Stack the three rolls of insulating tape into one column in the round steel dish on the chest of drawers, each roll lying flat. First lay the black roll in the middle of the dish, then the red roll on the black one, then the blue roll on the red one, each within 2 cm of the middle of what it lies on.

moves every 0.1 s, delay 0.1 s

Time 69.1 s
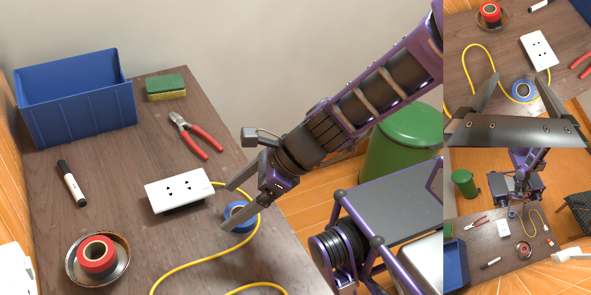C544 R505658375441580505509500600080e576533338

R519512508e496504499
R510507503e497504499
Re499501500
hold
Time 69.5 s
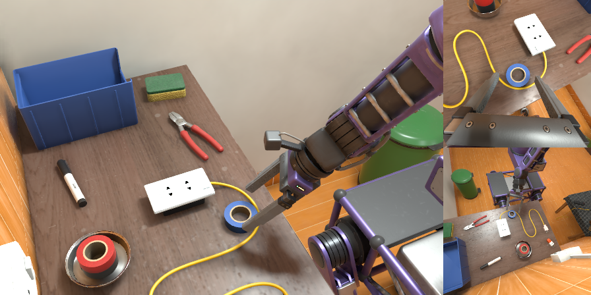C544 R513662378441581506511500599080e575534338

hold
R497507501e496509494
R495513502
R493515502
R493513502
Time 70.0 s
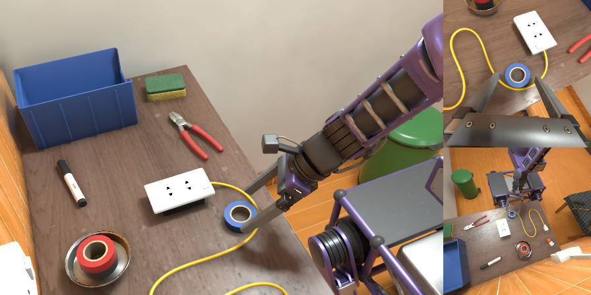C544 R512665378441581506511500599080e573538336

R495511501e493513494
R496507500e497511492
R498504500
hold
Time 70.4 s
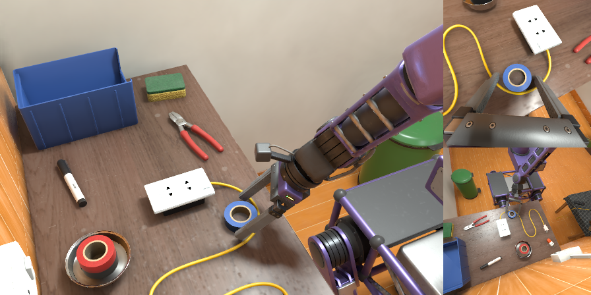C544 R509670378441581506511500599080e570544334

hold
hold
R500500500500500500460
R500500500500500500460
R500500500500500500460
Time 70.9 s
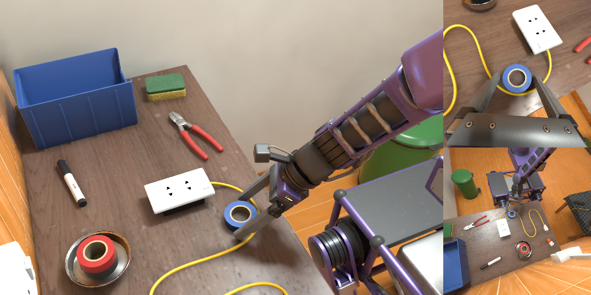C544 R509670379441581506511500599069e569544334

R500500500500500500460
R500500500500500500490
R500500500500500500490
R501495500500500500490
R503486500
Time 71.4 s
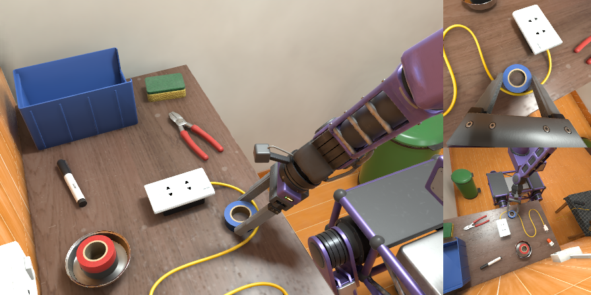C544 R509670379441581506511500599059e569544334

R506476500e514473512
R508468499501499500500
R502466497500498500500
R493470493500497500500
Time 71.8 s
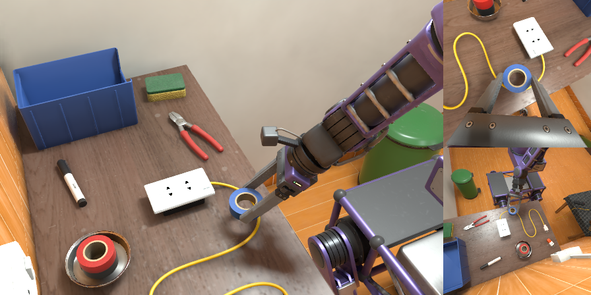C544 R512659378441581506509500600059e576534338

R480477489500496500500
R467483483500495500500
R457490481500495500500
R454495480500495500500
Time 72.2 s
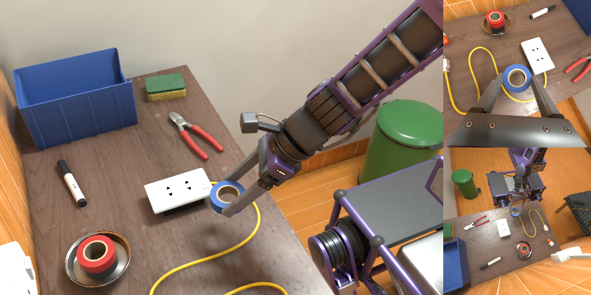C544 R501650373441581502503500600059e580525346

R453498480500494500500
R454500479500494500500
R455501479500494500500
R455502480500494501500
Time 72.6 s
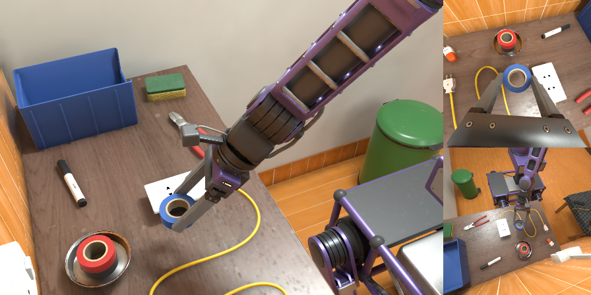C544 R480650364442581497495499600059e572528356

R456501481499495501500e472520550
R459502481499496500500e473525550
R465501485499497500500e478526536
R475502488e485521518
